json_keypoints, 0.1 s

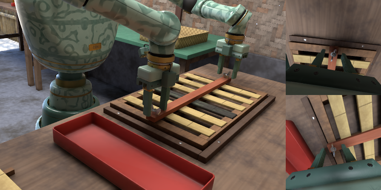R 533 -120 63, 0 -1 -100, 12 99 -1, 52. L 536 330 65, -1 0 -100, 99 -13 -1, 52. Base. Camera 920 -671 392, -57 72 -40, 77 64 7
{"right": {"points": [533.5, -119.3, 183.3, 528.8, -155.5, 63.5, 537.6, -84.3, 63.2]}, "left": {"points": [537.2, 329.8, 184.7, 571.7, 325.6, 64.3, 500.5, 334.7, 65.0]}, "base": [0.0, 0.0, 0.000]}

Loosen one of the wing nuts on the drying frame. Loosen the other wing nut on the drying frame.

{"right": {"points": [534.0, -119.2, 183.9, 511.9, -148.3, 64.1, 555.0, -91.0, 63.7]}, "left": {"points": [537.8, 329.7, 184.7, 565.6, 308.1, 64.5, 508.0, 350.9, 64.9]}}
